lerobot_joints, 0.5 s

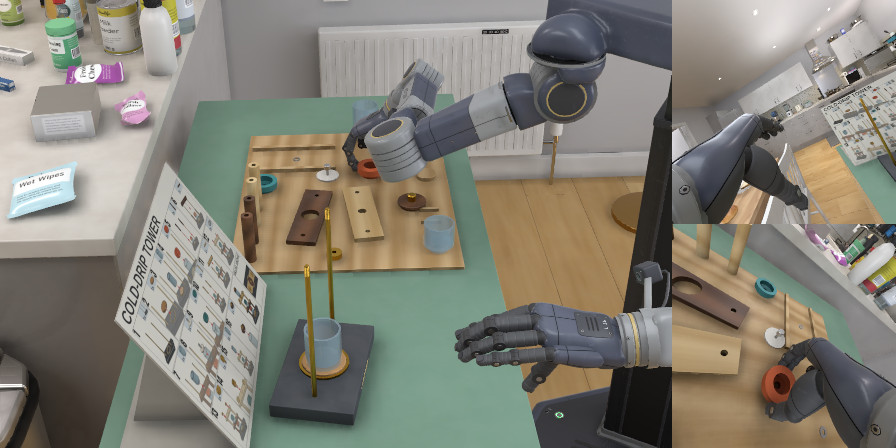R joints 64 68 94 94 -31 -82 -82, -31 -649 29, 0 0 -100, 17 -99 0, 54, tips 15 7 125, 23 76 126, 6 78 125, -10 40 66, -21 39 59. L joints 6 73 -39 43 102 -48 -51, 712 -67 289, 26 -68 -69, -43 56 -71, 96, tips 15 12 123, 21 -106 124, 4 -106 125, -13 -107 122, -28 -104 102. Torso joints 516. Base. Camera 1501 203 1013, -72 -44 -54, -50 86 -3
{"right_j1.pos": 64.1, "right_j2.pos": 67.6, "right_j3.pos": 93.6, "right_j4.pos": 94.3, "right_j5.pos": -30.9, "right_j6.pos": -82.4, "right_j7.pos": -82.4, "right_grip.pos": 57, "right_thumb_x.pos": 15.3, "right_thumb_y.pos": 7.2, "right_thumb_z.pos": 124.7, "right_index_x.pos": 23.4, "right_index_y.pos": 75.5, "right_index_z.pos": 125.9, "right_middle_x.pos": 6.3, "right_middle_y.pos": 77.8, "right_middle_z.pos": 125.2, "right_ring_x.pos": -9.8, "right_ring_y.pos": 40.2, "right_ring_z.pos": 66.1, "right_little_x.pos": -21.2, "right_little_y.pos": 38.6, "right_little_z.pos": 59.4, "left_j1.pos": 6.4, "left_j2.pos": 72.9, "left_j3.pos": -38.8, "left_j4.pos": 42.9, "left_j5.pos": 102.1, "left_j6.pos": -47.9, "left_j7.pos": -50.9, "left_grip.pos": 100, "left_thumb_x.pos": 15.1, "left_thumb_y.pos": 12.0, "left_thumb_z.pos": 123.1, "left_index_x.pos": 21.1, "left_index_y.pos": -105.7, "left_index_z.pos": 124.2, "left_middle_x.pos": 4.0, "left_middle_y.pos": -106.2, "left_middle_z.pos": 125.3, "left_ring_x.pos": -12.5, "left_ring_y.pos": -106.9, "left_ring_z.pos": 121.5, "left_little_x.pos": -28.1, "left_little_y.pos": -104.4, "left_little_z.pos": 102.2, "t1.pos": 516.2, "forward.pos": 0.0, "left.pos": 0.0, "turn_left.pos": 0.0}

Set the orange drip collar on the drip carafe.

{"right_j1.pos": 64.3, "right_j2.pos": 69.9, "right_j3.pos": 90.3, "right_j4.pos": 96.2, "right_j5.pos": -33.6, "right_j6.pos": -85.8, "right_j7.pos": -80.9, "right_grip.pos": 38, "right_thumb_x.pos": 15.4, "right_thumb_y.pos": 22.2, "right_thumb_z.pos": 123.4, "right_index_x.pos": 22.6, "right_index_y.pos": 69.0, "right_index_z.pos": 124.3, "right_middle_x.pos": 6.4, "right_middle_y.pos": 69.2, "right_middle_z.pos": 123.2, "right_ring_x.pos": -9.8, "right_ring_y.pos": 40.2, "right_ring_z.pos": 60.9, "right_little_x.pos": -20.0, "right_little_y.pos": 39.0, "right_little_z.pos": 54.5, "left_j1.pos": 6.4, "left_j2.pos": 72.9, "left_j3.pos": -38.8, "left_j4.pos": 42.9, "left_j5.pos": 102.1, "left_j6.pos": -47.9, "left_j7.pos": -51.0, "left_grip.pos": 100, "left_thumb_x.pos": 15.1, "left_thumb_y.pos": 12.0, "left_thumb_z.pos": 123.1, "left_index_x.pos": 21.1, "left_index_y.pos": -105.7, "left_index_z.pos": 124.2, "left_middle_x.pos": 4.0, "left_middle_y.pos": -106.2, "left_middle_z.pos": 125.3, "left_ring_x.pos": -12.5, "left_ring_y.pos": -106.9, "left_ring_z.pos": 121.5, "left_little_x.pos": -28.1, "left_little_y.pos": -104.4, "left_little_z.pos": 102.2, "t1.pos": 516.2, "forward.pos": 0.1, "left.pos": 0.1, "turn_left.pos": 0.0}
